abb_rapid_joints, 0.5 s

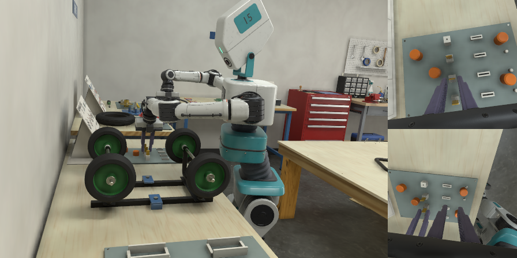R joints 114 68 -109 105 116 -84 -70, 414 -287 156, -7 30 -95, -97 -25 -1, 27. L joints 83 -1 -91 70 85 -69 -1, 495 -139 45, 9 -30 -95, -96 -30 0, 27. Torso joints 349. Base. Camera 244 1498 533, 1 -98 -22, -100 -3 8
T_ROB_R: MoveAbsJ [113.7,67.8,-108.9,104.5,115.8,-84.2,-69.8], vmax, fine, tool0;
T_ROB_R: g_MoveTo 26.7;
T_ROB_L: MoveAbsJ [83.3,-1.1,-91.0,70.2,84.5,-68.8,-1.3], vmax, fine, tool0;
T_ROB_L: g_MoveTo 26.6;
Set_torso [349.1];
Set_base [0.0,0.0,0.0];

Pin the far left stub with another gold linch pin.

T_ROB_L: MoveAbsJ [83.9,-1.0,-90.5,70.5,84.9,-69.5,-1.2], vmax, fine, tool0;
T_ROB_L: g_MoveTo 0.0;
Set_base [-0.1,0.0,0.0];
